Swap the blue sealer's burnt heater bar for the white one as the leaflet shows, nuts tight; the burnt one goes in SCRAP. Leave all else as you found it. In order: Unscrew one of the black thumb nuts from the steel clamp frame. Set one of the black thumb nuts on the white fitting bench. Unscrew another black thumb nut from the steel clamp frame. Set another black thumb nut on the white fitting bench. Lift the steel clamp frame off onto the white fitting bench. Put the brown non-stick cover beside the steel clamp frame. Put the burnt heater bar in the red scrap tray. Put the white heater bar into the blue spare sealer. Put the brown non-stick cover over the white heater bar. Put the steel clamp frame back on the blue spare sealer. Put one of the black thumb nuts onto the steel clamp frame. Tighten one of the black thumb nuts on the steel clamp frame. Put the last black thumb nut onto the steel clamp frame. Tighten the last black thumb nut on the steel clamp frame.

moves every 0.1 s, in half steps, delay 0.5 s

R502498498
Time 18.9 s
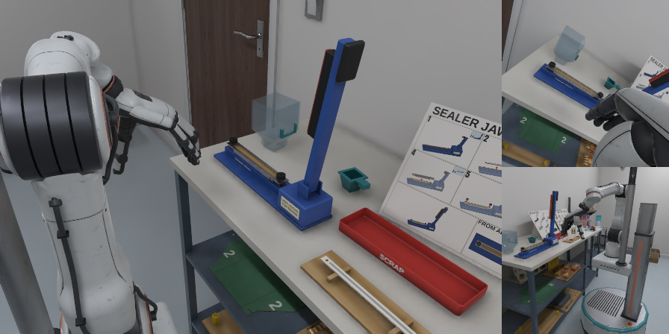C531 R444622471500600500590500543137t521485675i530648677m506649678r482650673l460647646e450544355

hold
Ri501500500m501500500r500485502l500497502
R500500498i503500500m502500500r501441491l502469509
Rm503500500r502418458l509424494
Ri502501500r503434425l510416453
Rr502473443l505453435
Rr501495475l502490452
Rl500501485
Rr501500497l501500497
Rr501500497l501500497 B500503500
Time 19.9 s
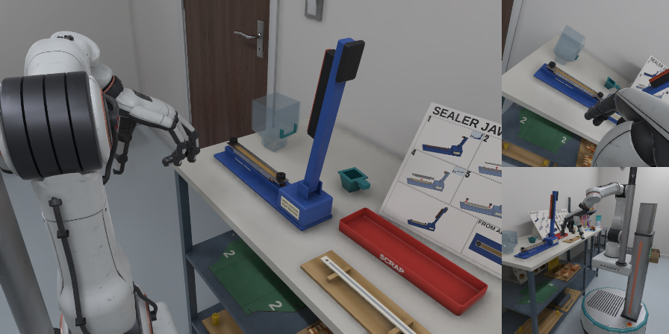C531 R444622471500600500590500543137t521485675i533648677m508649678r484570642l467582647e450544355

Rr500500497l501500497 B499512500
Rr500500497l500500498 B497524500
B495535500
Rr500501498 B494545500
Rr500501498 B494553500
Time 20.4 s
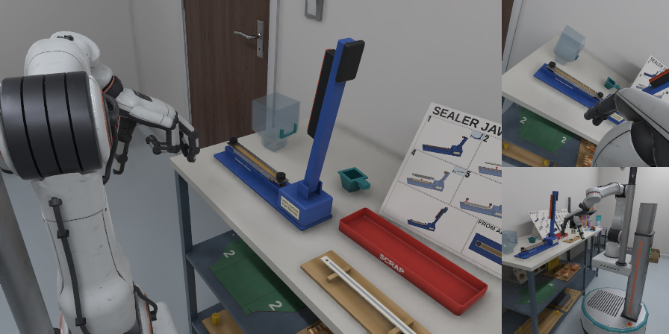C531 R444622471500600500590500543137t521484675i533648677m509649678r486556599l470555588e450544355

B493558500
B492562500
B492564500
B493564499
B493561499
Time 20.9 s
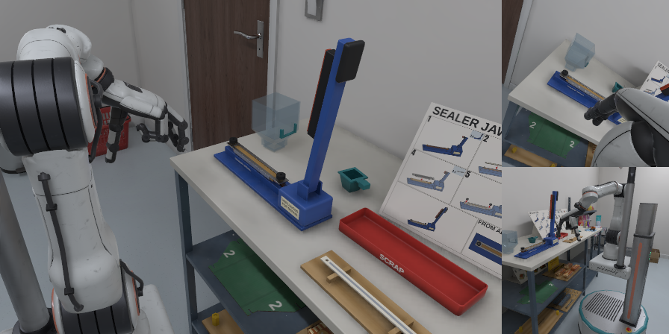C531 R435622486500600500590500543137t521484675i533648677m509649678r486557595l470555585e442544367

B493556500
B494547500
B495538500
B497529500
B498517500
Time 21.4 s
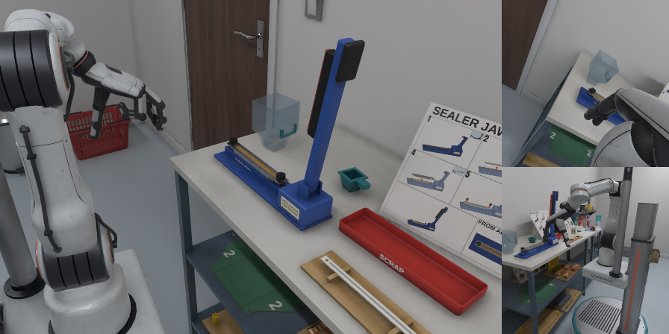C531 R417622515500600500590500543137t521484675i533648677m509649678r486557594l470555585e424544396

hold
hold
hold
hold
R516502502500508500500t500501500i500499500m500499500
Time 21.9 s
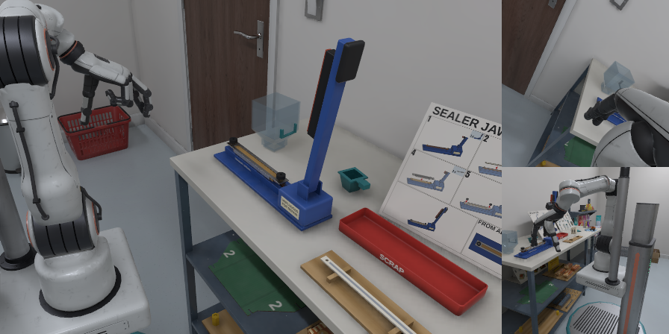C531 R405622534500600499590500543137t521484675i533648677m509649678r486557594l470555585e411544417

R532502502500518500500t500506502i500493501m500493500
R546504504500528500500t500511501i501489500m500488500
R558506507500534500500t500515501m500488500
R561508508500536500500t500511500i500497498m500488500
R562508506500536498500t500510500i500494499m500488500
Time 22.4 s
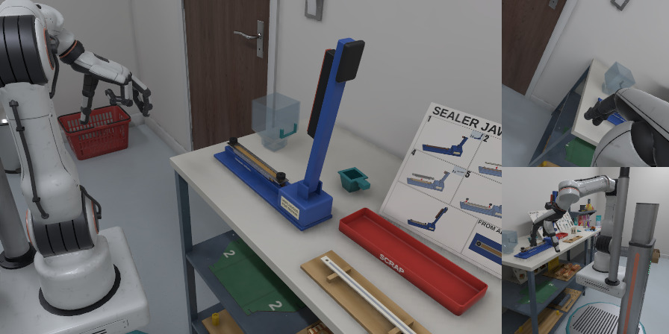C531 R405622534500600500591500542137t521484675i533647677m509649678r486557594l470555585e410544418

R562508506500538498500t500511500i500489500m500488500
R561508508500538498500t500511500i500489500m500488500
R561508508500536498500t500510500i500488500m500488500
R561508508500536498500t500509500i500488500m500488500
R562508506498536498500t500509500i500488500m500488500
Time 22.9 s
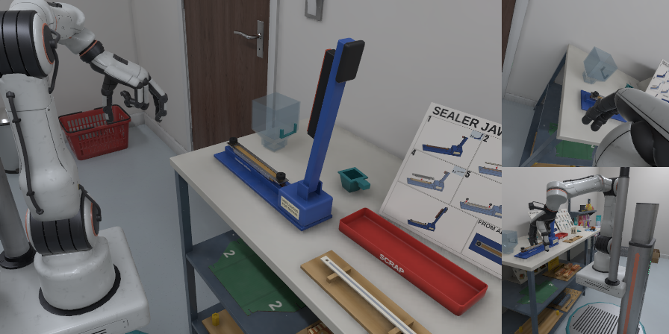C531 R419624536499600500599501514110t521501677i534634678m509632678r486557594l470555585e407544425

R562508506498538498500t500509500i500488500m500488500
R561508508500536498500t500509500i500488500m500488500
R561508508500536498500t500510500i500488500m500490500
R560506506500536498500t500510500i500495500m500495500
R560506506500536498500t500510500i500495500m500497500
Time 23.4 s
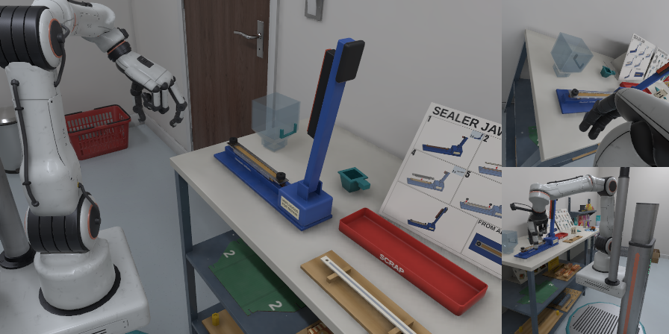C531 R436627539499600500598501479073t522518677i534614678m509611678r486557594l470555585e407544437

R561508508500536500500t501510498i499493499m500493498r500500498l500501498
R561508508500536500500t500501500i500498500m500499500r499500500l500501500
R561508508500536498500t500506498i500497499m500498499r499500500l501500500
R560508506500536498500t499499501i501502501m500503501r500500501l500500501
R560508506500536500500i500501500
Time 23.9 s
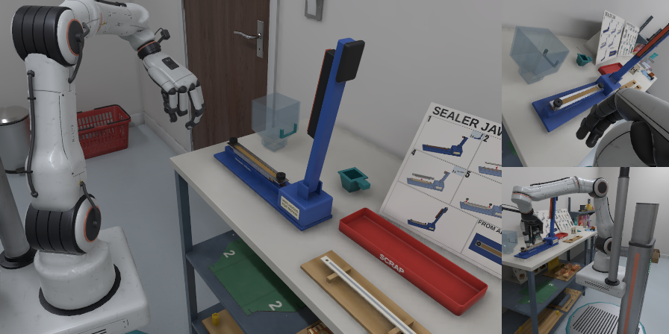C531 R453629541500600500584500446043t522533677i534598678m509596678r486557594l470555585e410547451

R562508506500536500500
R560508506500536500500t500499500
R560508506500536498500
R558510507500534498500
R554514507502532500500
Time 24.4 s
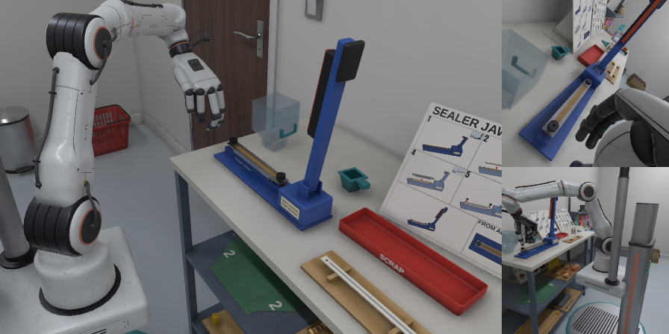C531 R470631543500600500561500420033t522540676i534594678m509593678r486557594l470556585e417553466

R536522503502522500500
R516528500
R504518499500502498500
hold
hold
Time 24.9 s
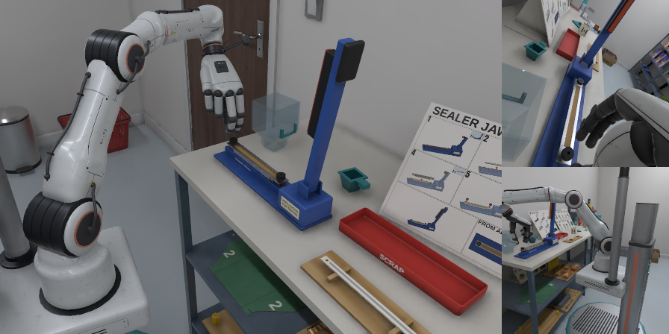C531 R486634546500600500530500405035t521538677i533594678m509595678r486557594l469556585e429564480

hold
R498498498
hold
hold
R499496496
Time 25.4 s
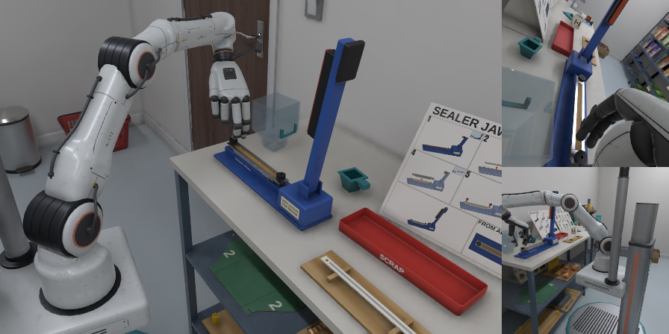C531 R490639546500600500523500403035t521538677i533594678m509595678r486557594l469556585e434569484

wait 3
R494510497
R490524497
R492526497
R499520496
R501514496
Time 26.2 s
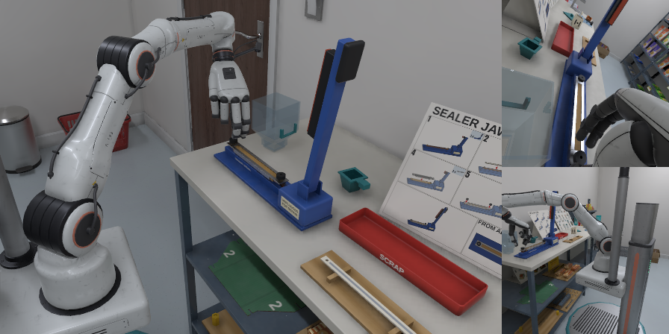C531 R490638546500600500523500403035t521538677i533594678m509595678r486557594l469556585e433568483

R498512498
hold
R498504498
hold
hold
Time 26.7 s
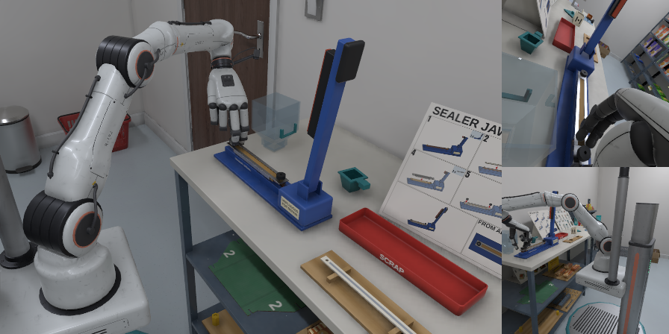C531 R489644546500600500523500403035t521538677i533594678m509595678r486557594l469556585e433568483

R493498493t500503500i500499501m500498501
R485494490t500509500i500494501m500492501
Rt500512500i500489500m500488500
R497496496t500503499i500497499m500498499
Rt501512496i499494498m500494497r500500497l501500497
R498496498500498500500t503524491i498489496m500489494r500500496l501501496
R498496498500484500500t503531488i498484495m499484493r500500496
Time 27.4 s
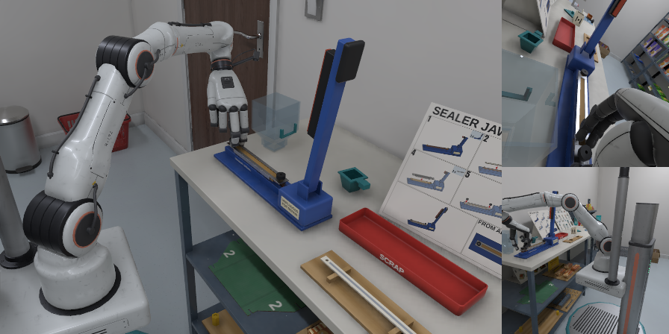C531 R488645545500600500523500403034t521539677i533593678m509593678r486557594l469556585e433568483

R498496498500470500500t502524492i498488496m499489495r500500496l501501496
R499496496500456500500t502519494i498490497m499490496r500500496
R499496496500444500500t502523492i498488496m500489496r500501496l501501497
R499496496500440500500t502527490i498487495m500488495r500501496l500501497
R499496496500442498500t502530488i498485495m500487494r500501496l500501497
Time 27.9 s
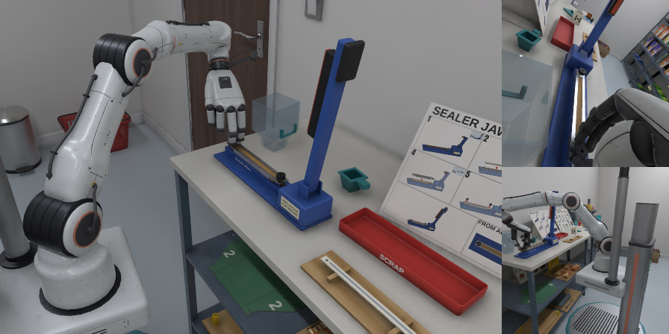C531 R487645545500600500524500403016t522549675i533586677m509586677r486557591l470556582e432567482

R499496496502450498500r499501496l500501497
R498496498502462498500r499501497l500501497
R500496498500478498500r500501497
hold
Rr500502499l500500499
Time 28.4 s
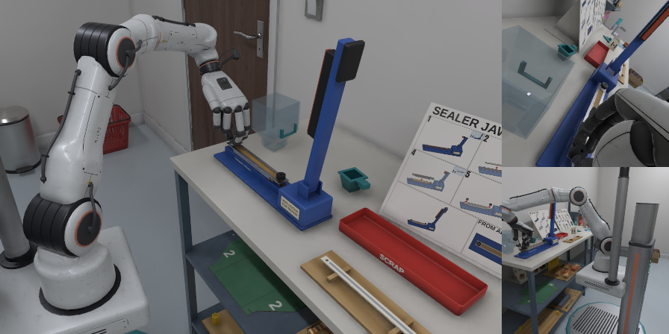C531 R486645545499600499562500422014t522550675i534585677m508584677r486558585l470558577e425558473

hold
Rt502522492i497489496m500490495
Rt501508498i499496499m500496499r500499500
Rt500499500i500501500m500501500
Rt500499500
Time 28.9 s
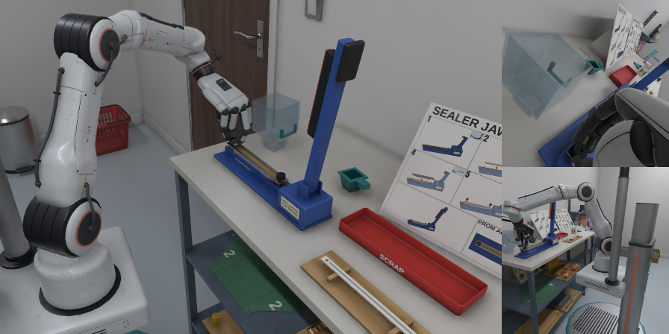C531 R486645544500600500582500443014t521550675i534585677m509584677r486559580l469559572e421553465

Rt500499500i500502500m500501500
Rt500499500i500502500m500502500l500500501
Rt500495500i500506500m500506500r500499502l501499502
Rt500491500i500506500m500509500l500499504
Rt500493500m500506500r500499508l500499505
Ri500502500m500502500r500499506l502496506
R495498493l502497505
R471496478500504500500t500500501r500500503l501499506
R450494467502510500500
R471494490502512500500r500500503l500500502
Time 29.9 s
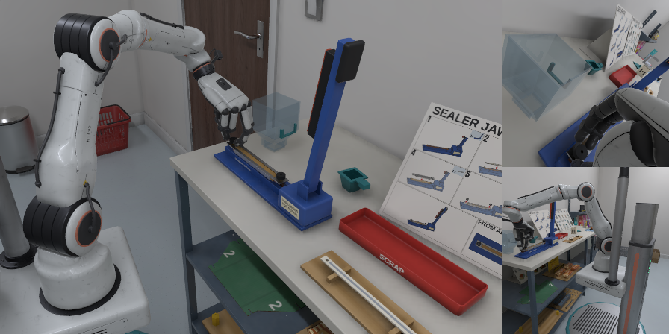C531 R486644544500600500582500443030t521542676i534592678m509593678r486558582l469558574e421553465

R507498525500512502500i499498500r499500503l500500501
R531502542498510502500r499500503
R536502547500510500500
R537500541500510500500i500492499
R537498529502508500500r500500501
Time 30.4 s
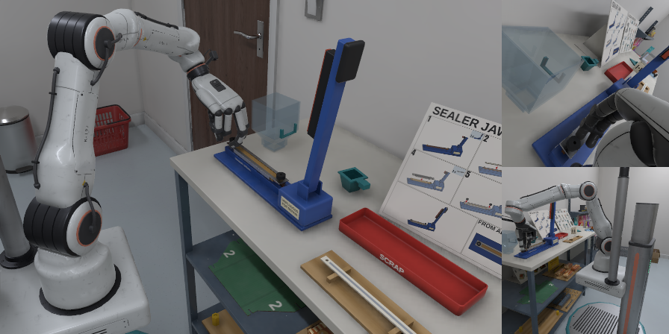C531 R481644541500600500580500440036t521538677i534596678m509595678r486557590l470555584e419551462

R514498486502508500500i500500499m501492498
R485498442502510500500i500501500m500494499
R451494439m500498500
R434496465m500501500
R466498500
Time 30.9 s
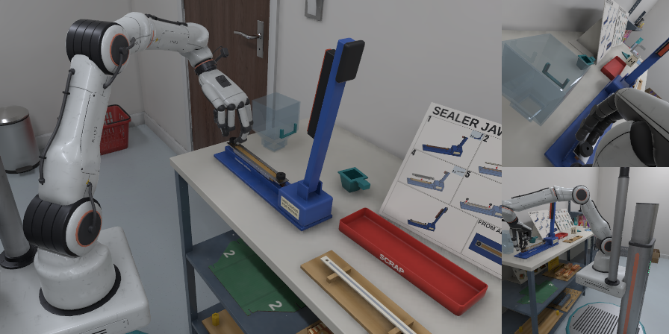C531 R487644549500600499573499432038t521539677i534594678m508601679r486557593l469555585e424558473

R509500525
R536500537
R543500542
R541500540i500493498
R537498529i500497499
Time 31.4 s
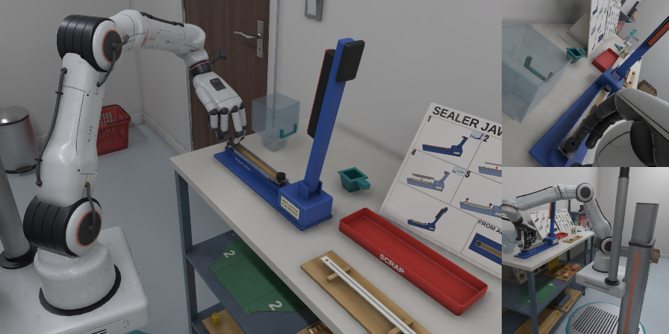C531 R481644541500600501569501428034t521539677i534594678m509594678r486557594l469555585e421554466

R512500485i499500500m500493498
R483498441i500501501m500495499
R449494439502500498500m500499500
R432496467
R464500501
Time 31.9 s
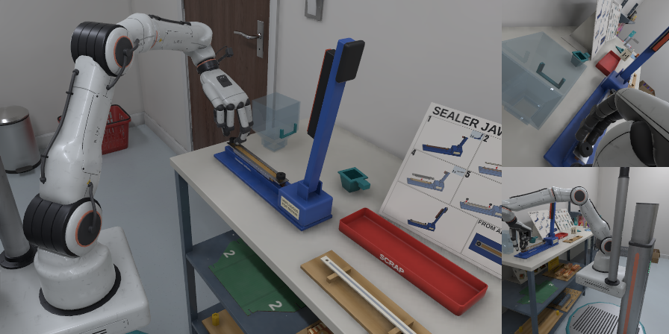C531 R487644549500600499568500427038t521539677i534594678m509601679r486557594l469555585e425560475

R509498525
R536500537
R543500542i500495499m500501500
R542500538i500493498
R537498529
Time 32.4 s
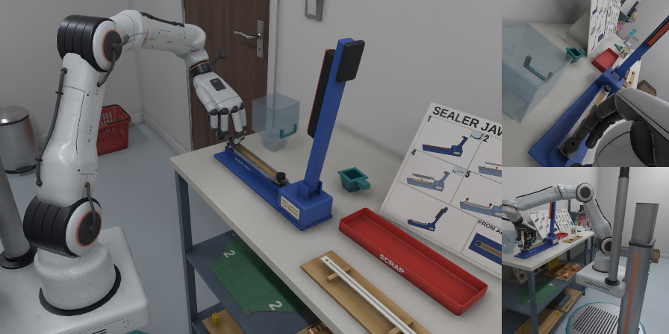C531 R481644541500600501569501427035t521539677i534595678m509594678r486557594l469555585e421554466

R512500485i500500499m500493499
R483498443i500501501m500496499
R449494441i500501501m500499500
R432496467m500501500
R464498501
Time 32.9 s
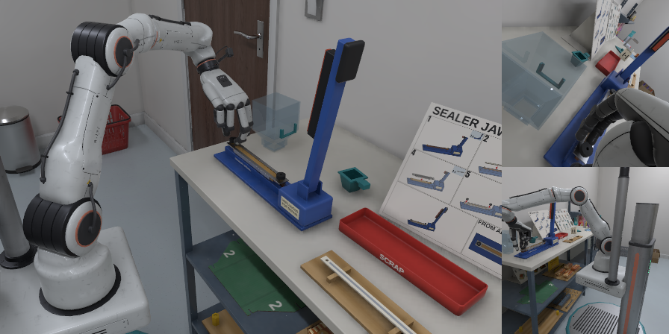C531 R488644549500600499568500427038t521539677i534594678m509600679r486557594l469555585e425560475

R509498527
R538500537
R543500542i500495499
R541500540i500493498
R537498529
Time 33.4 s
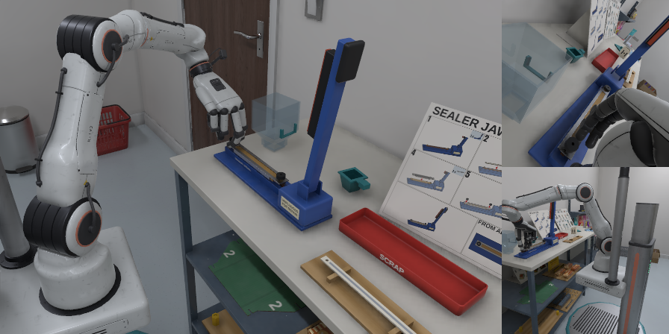C531 R481644541500600501569501427035t521539677i534595678m509594678r486557594l469555585e421554466

R512500485m500493498
R483500441i500501501m500495499
R449496441m500499500
R430496465
R449498487m500501500
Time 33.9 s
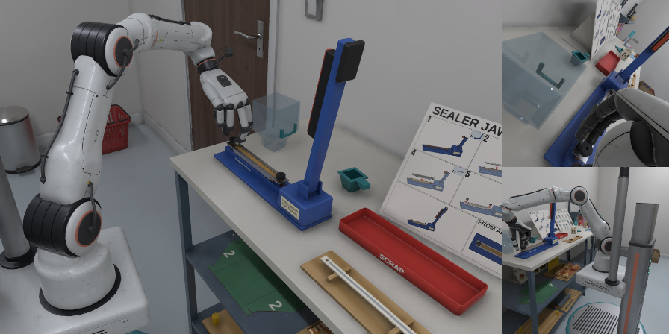C531 R487644549500600499568500427038t521539677i534594678m509601679r486557594l469555585e425560475

hold
R500500498
hold
R502498500
R514498516
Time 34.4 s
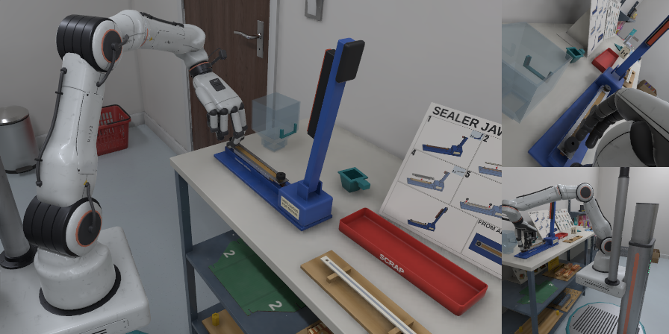C531 R480644541500600501569501427035t521539677i534594678m509594678r486557594l469555585e421554466

R528500530
R538500537
R541498542i500495499
R538498535i499493498
R537498527
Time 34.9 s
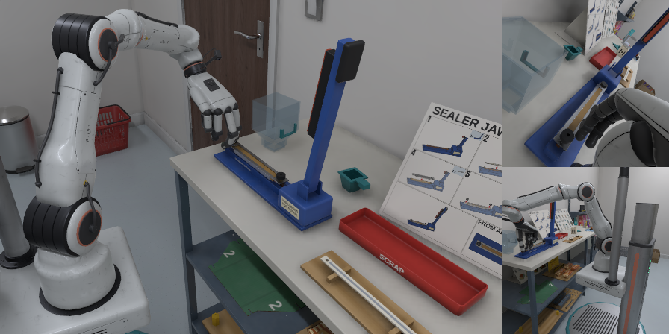C531 R478644541500600500569500427035t521539677i534594678m509594678r486557594l469555585e420554466

R512500483i500500499m500493498
R481498441i500501501
R447492441m500499500
R432494467m500501501
R462498501
